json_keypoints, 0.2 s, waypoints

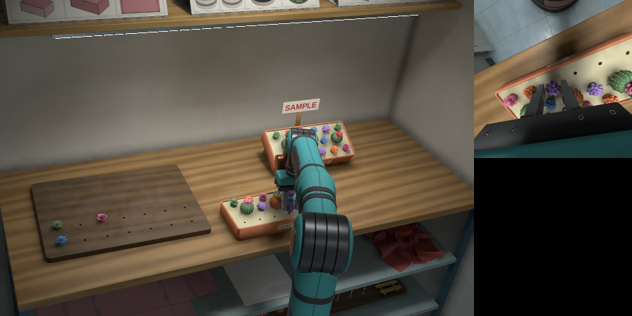R 641 -158 77, -1 0 -100, -1 100 0, 31. Base. Camera -756 440 1190, 81 -24 -54, -22 -97 10
{"arm": {"points": [641.2, -157.4, 196.8, 640.7, -183.3, 76.8, 640.4, -131.9, 76.7]}, "base": [0.0, 0.0, 0.000]}

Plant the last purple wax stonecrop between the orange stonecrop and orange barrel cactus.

{"arm": {"points": [641.0, -156.8, 189.4, 640.7, -181.6, 69.5, 640.3, -132.6, 69.4]}, "base": [-0.1, 0.0, 0.000]}
